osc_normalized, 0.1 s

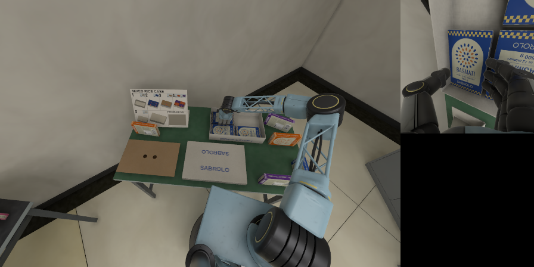R 801 296 88, 41 10 -91, -88 -22 -42, 76, tips 0 -50 176, 30 48 178, 0 49 178, -30 49 178. Base. Camera 7 226 1018, 52 17 -84, 32 -95 0

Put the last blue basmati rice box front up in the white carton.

[-0.033, -0.087, 0.054, -0.018, -0.079, 0.063, 0.09, 0.000, 0.020, 0.000, 0.000, -0.023, 0.000, 0.000, -0.017, 0.000, 0.000, -0.019, 0.000, 0.000, 0.000, 0.000]
